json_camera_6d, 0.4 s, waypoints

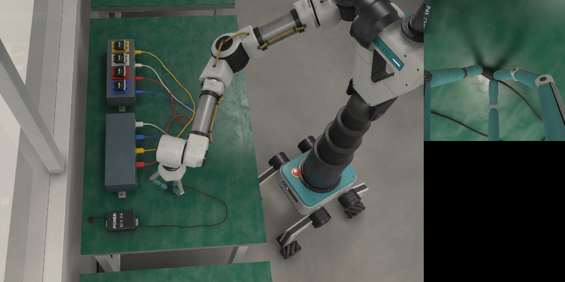R -129 154 1619, -4 44 90, 100 -3 6, 15, tips 0 -28 198, 6 2 199, -7 3 199. Base. Camera 1544, 6 -45 -89
{"arm": {"position": [-0.129, 0.154, 1.619], "rotation": [-0.057, -0.897, 0.438, 0.997, -0.032, 0.064], "gripper": 0.015, "thumb": [0.000, -0.028, 0.198], "index": [0.006, 0.002, 0.199], "middle": [-0.007, 0.003, 0.199]}, "base": [0.000, 0.000, 0.000]}

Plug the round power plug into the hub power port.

{"arm": {"position": [-0.126, 0.154, 1.617], "rotation": [-0.064, -0.895, 0.441, 0.929, 0.108, 0.355], "gripper": 0.019, "thumb": [0.000, -0.014, 0.195], "index": [-0.014, -0.008, 0.190], "middle": [0.014, -0.008, 0.190]}, "base": [0.000, 0.000, 0.000]}
